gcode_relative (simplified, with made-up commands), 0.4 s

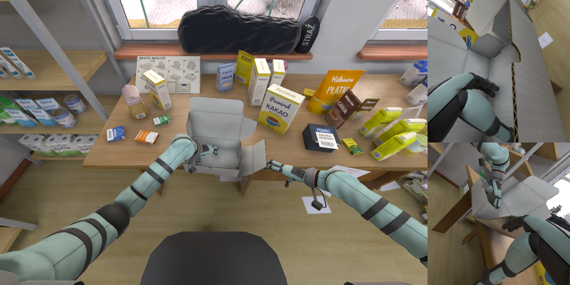R 379 -246 817, 21 27 -94, 57 75 34, 81, tips 12 -14 100, 17 96 98, 3 101 96. L 495 32 773, 17 8 -98, -48 88 -1, 78, tips 9 6 104, 17 -87 105, 3 -83 105. Base. Head 0 48. Camera 112 -1 1397, 60 0 -80, 0 -100 0

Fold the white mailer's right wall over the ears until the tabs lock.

T1 G91 G1 X30.9 Y39.2 Z35.3 A-0.2 B-0.1 C10.8 S57.8
T1 M100 (thumb) 0.4 13.7 0.0
T1 M100 (index) 0.3 -9.7 2.5
T1 M100 (middle) 0.1 -8.1 4.4
T2 G91 G1 X0.0 Y0.0 Z0.0 A0.0 B0.0 C0.0 S80.2
